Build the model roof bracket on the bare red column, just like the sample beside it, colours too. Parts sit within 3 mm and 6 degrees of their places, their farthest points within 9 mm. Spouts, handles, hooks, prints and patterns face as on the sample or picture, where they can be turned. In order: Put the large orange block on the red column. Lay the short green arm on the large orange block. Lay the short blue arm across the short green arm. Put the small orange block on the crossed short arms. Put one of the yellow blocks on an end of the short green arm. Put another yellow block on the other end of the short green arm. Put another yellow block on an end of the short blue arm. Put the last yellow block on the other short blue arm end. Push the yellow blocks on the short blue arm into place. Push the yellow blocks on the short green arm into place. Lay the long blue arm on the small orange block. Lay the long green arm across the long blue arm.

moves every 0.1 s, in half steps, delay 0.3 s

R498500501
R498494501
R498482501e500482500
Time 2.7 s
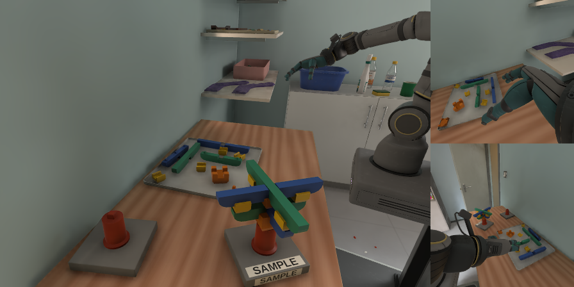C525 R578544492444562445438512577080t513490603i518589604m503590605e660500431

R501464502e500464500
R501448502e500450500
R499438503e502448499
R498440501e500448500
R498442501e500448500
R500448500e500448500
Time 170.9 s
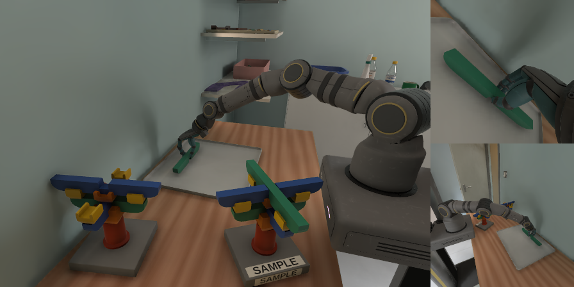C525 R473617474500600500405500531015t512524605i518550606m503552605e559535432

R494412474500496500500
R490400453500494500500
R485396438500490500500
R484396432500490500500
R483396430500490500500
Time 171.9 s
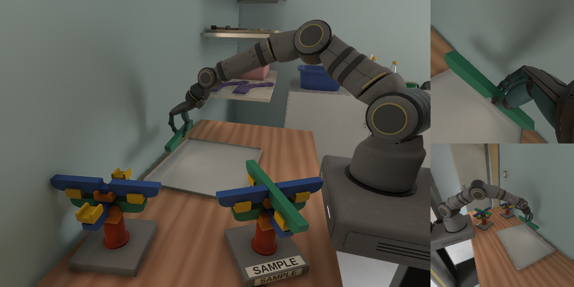C525 R468582455500600500403500522015t512524605i517550606m503551605e563508423

R488422448500492500500
R489440461500494500500
R496464478
hold
hold
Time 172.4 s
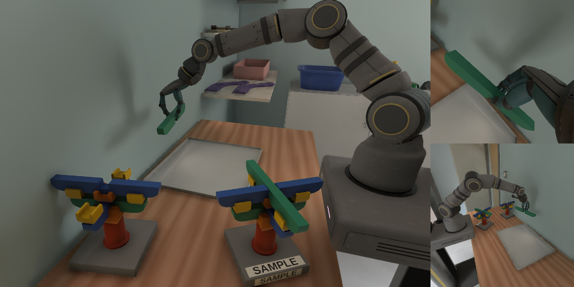C525 R465563442500600500401500516015t512524605i517550606m503551605e564499415

hold
B500501500
R500500500 B500506500
B501517500
B501529500
B501541500
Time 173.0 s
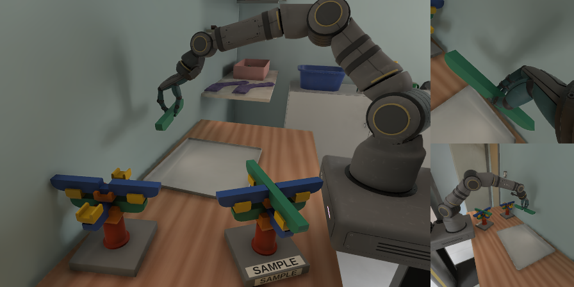C525 R465561440500600500401500515015t512524605i517550606m503551605e564499414

Ri500485494m500496499 B501550500
B502558499
B502564499
B502567500
B502568500
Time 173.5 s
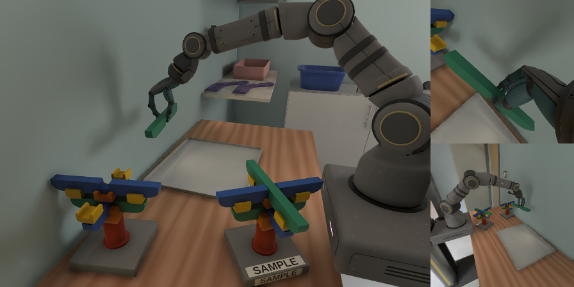C525 R459561422500600500401500515015t512523605i517550606m503552605e557499393

B502566500
B502562499
B502555500
B502546500
B501536500
